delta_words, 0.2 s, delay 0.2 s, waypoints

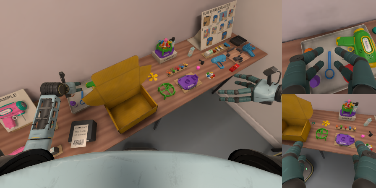R 384 403 267, -49 64 59, 77 0 64, 112, tips 19 -66 131, 19 66 131, -19 66 131, -19 -66 131. L -422 603 393, -14 81 57, 97 0 24, 23, tips 19 20 131, 19 -20 131, -19 -20 131, -19 20 131. Base. Head 0 60. Camera 710, 0 87 50, 100 0 0

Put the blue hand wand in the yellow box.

R up 1 near 2 tipaway 0i500500500m500500500 L right 1 down 8 away 4 ccw 1 open 1t500501500i500500499m500500499r500500499 B500500500 E503499
